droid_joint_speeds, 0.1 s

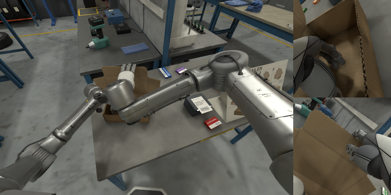R joints 82 18 -93 115 21 -101 115, 569 126 251, 37 2 -93, 93 3 37, 42, tips 31 105 101, 29 158 100, 5 167 108, -19 160 101. L joints 20 31 -25 101 57 -72 -33, 585 188 18, 1 0 -100, -40 92 -1, 73, tips 11 -6 134, 25 -95 135, 6 -95 135, -11 -43 71. Torso joints 800. Base. Head 3 49. Camera 128 5 695, 65 4 -76, 6 -100 0

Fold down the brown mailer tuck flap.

[-0.11, -0.07, -0.09, 0.06, -0.12, -0.11, 0.08, 0.62, 0.000, 0.000, 0.000, 0.000, 0.000, 0.000, 0.000, 0.000, 0.000, 0.002, -0.011, 0.009, 0.00, 0.00, 0.00, -0.01, 0.00, 0.00, 0.00, 0.30, 0.000, 0.000, 0.000, 0.000, 0.000, 0.000, 0.000, 0.000, 0.000, 0.000, 0.000, 0.000, -0.001, 0.000, 0.000, 0.00, 0.00, 0.00]
